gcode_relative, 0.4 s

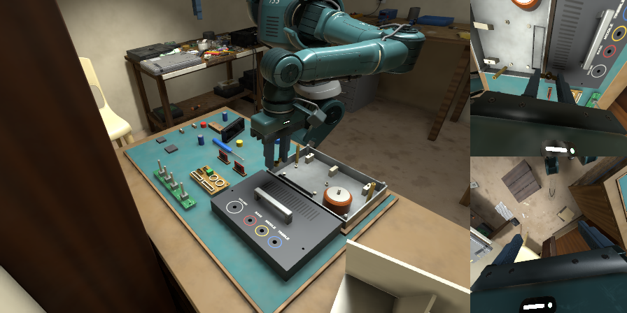R 357 -215 307, 0 0 -100, 0 100 0, 110. L 312 591 105, 1 0 -100, 94 35 1, 31. Base. Camera 501 1058 477, -16 -80 -58, -97 24 -6

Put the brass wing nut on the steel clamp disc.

T2 G91 G1 X-79.5 Y66.5 Z8.6 A0.1 B-0.4 C-5.0 S19.7
